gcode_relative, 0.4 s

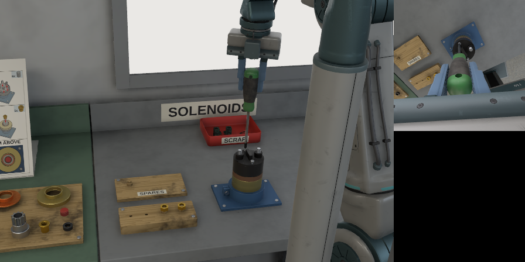R 515 126 283, 0 0 -100, -28 -96 0, 31. Base. Camera -546 326 730, 88 -7 -47, -6 -100 3

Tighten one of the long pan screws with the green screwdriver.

G91 G1 X0.2 Y0.4 Z0.4 A0.0 B0.0 C47.5 S21.8
